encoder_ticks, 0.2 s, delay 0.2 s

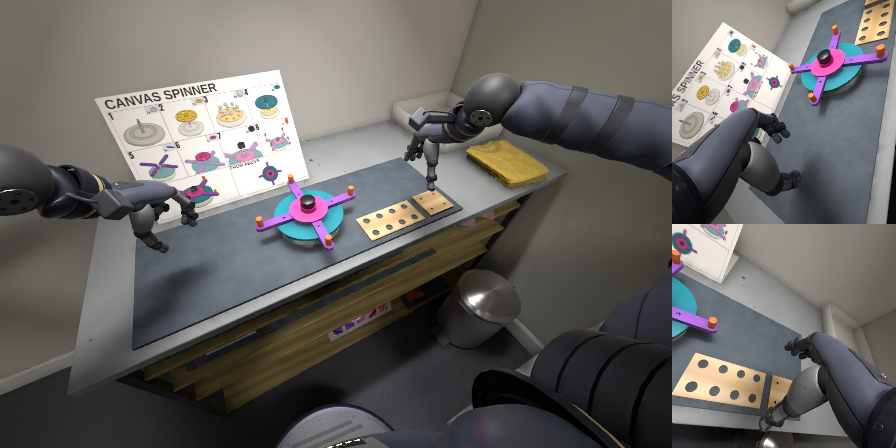R joints 126 74 -121 113 73 -64 49, 528 -367 1011, 0 0 -100, 99 -11 0, 96, tips 15 -12 123, 21 106 124, 4 106 125, -12 107 122, -28 103 103. L joints 101 57 -93 119 80 -60 31, 503 156 1011, 0 0 -100, -82 57 0, 50, tips 15 -14 124, 24 -79 125, 6 -79 125, -10 -40 66, -22 -40 59. Torso joints 650. Base. Camera 125 -25 1360, 64 -22 -74, -32 -95 0
3479,2894,673,3335,2879,1323,2602,96,15,-12,123,21,106,124,4,106,125,-12,107,122,-28,103,103,3198,2700,994,3402,2958,1363,2406,50,15,-14,124,24,-79,125,6,-79,125,-10,-40,66,-22,-40,59,650,0,0,2048

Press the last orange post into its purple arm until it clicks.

done
